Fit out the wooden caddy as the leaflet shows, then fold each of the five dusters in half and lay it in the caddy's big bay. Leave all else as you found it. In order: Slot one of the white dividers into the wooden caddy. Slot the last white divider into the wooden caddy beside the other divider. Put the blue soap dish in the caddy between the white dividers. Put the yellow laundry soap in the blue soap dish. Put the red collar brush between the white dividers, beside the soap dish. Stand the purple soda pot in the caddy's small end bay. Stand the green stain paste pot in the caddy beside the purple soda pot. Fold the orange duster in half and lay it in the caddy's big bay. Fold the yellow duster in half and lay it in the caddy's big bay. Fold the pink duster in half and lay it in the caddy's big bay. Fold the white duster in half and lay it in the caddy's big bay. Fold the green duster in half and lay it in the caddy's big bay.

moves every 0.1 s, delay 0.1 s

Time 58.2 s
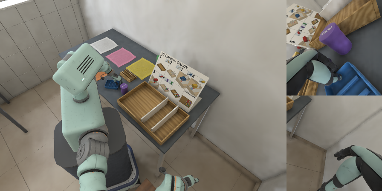C550 R544711295500600500595500532080t513490603i518589604m503590605e468651239 L446757491500600500402500519000t513466604i516456605m504457606e360700465

hold
hold
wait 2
L501499500
hold
hold
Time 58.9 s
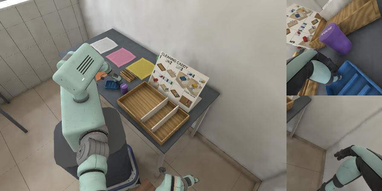C550 R544711295500600500595500532080t513490603i518589604m503590605e468651239 L446757491500600500402500519000t514466604i517456604m505457606e360700465

hold
L499494500
L499489500
L500487500
L500486500
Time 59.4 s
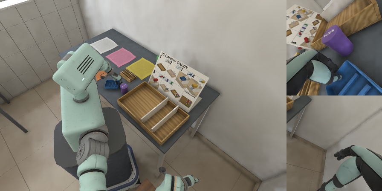C550 R544711295500600500595500532080t513490603i518589604m503590605e468650239 L446753491500600500402500519000t514466604i517456604m505457606e360698466

L500486500
L500485500
L500481500
L500477500
L499472500
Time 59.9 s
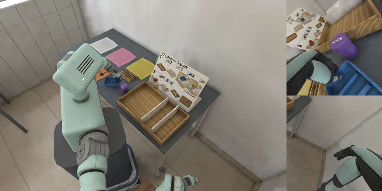C550 R544711295500600500595500532080t513490603i518589604m503590605e468650239 L446744491500600500402500519000t514466604i517456604m505457606e358692469

L499468500e496482507
L500469500e497485506
L500473500
L500479500
L500486500
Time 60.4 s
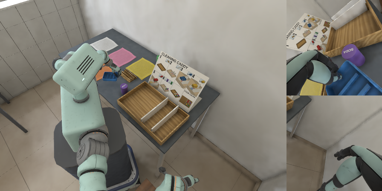C550 R544711295500600500595500532080t513490603i518589604m503590605e468651239 L446729491500600500402500519000t514466604i517456604m505457606e356683472

L500493500t502472485i499515492m499512493
hold
hold
L504498497500499500500
L509498493500498500500
